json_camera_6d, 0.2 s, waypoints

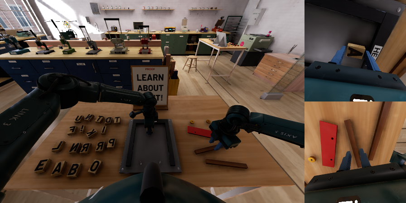R 304 210 496, 0 77 64, 21 63 -75, 27. L -15 153 594, 0 77 64, -1 -64 77, 58. Base. Head 0 40. Camera 533, 0 -77 -64
{"right": {"position": [0.304, 0.210, 0.496], "rotation": [0.977, -0.139, 0.163, 0.214, 0.627, -0.749], "gripper": 0.027}, "left": {"position": [-0.015, 0.153, 0.594], "rotation": [-1.000, 0.010, -0.010, -0.014, -0.641, 0.768], "gripper": 0.058}, "base": [0.000, 0.000, 0.000], "head": [0.000, 0.700]}

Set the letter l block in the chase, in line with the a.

{"right": {"position": [0.304, 0.210, 0.496], "rotation": [0.977, -0.139, 0.163, 0.214, 0.627, -0.749], "gripper": 0.027}, "left": {"position": [-0.015, 0.154, 0.594], "rotation": [-1.000, 0.010, -0.010, -0.014, -0.641, 0.768], "gripper": 0.063}, "base": [0.000, 0.000, 0.000], "head": [0.000, 0.700]}
